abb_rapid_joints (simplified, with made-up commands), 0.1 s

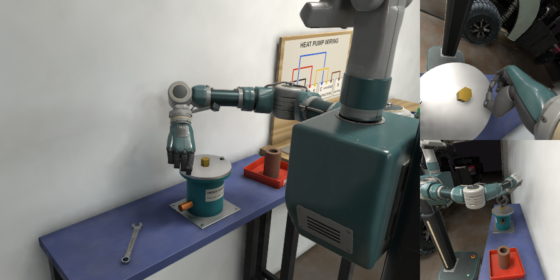R joints 85 24 -84 74 121 -94 -91, 511 -2 928, 0 0 -100, -79 61 0, 1, tips 18 34 106, 19 58 108, 7 44 70, -10 40 62, -21 39 56. Torso joints 641. Camera -198 606 1407, 66 -65 -38, -69 -72 2
MoveAbsJ [84.7,23.6,-84.1,73.9,121.1,-93.6,-90.7], v10, fine, tool0;
g_MoveTo 1.5;
Set_thumb [17.6,34.4,105.6];
Set_index [18.6,58.2,107.8];
Set_middle [6.5,43.6,69.6];
Set_ring [-9.8,39.8,61.8];
Set_little [-20.8,39.4,56.0];
Set_torso [640.5];

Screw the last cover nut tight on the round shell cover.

MoveAbsJ [85.7,30.5,-85.5,82.5,121.0,-79.6,-72.6], v400, fine, tool0;
g_MoveTo 0.6;
Set_thumb [18.4,42.6,102.4];
Set_index [20.2,49.3,102.9];
Set_middle [6.5,43.6,66.6];
Set_ring [-9.8,39.8,58.9];
Set_little [-20.8,39.4,54.7];
Set_torso [635.5];
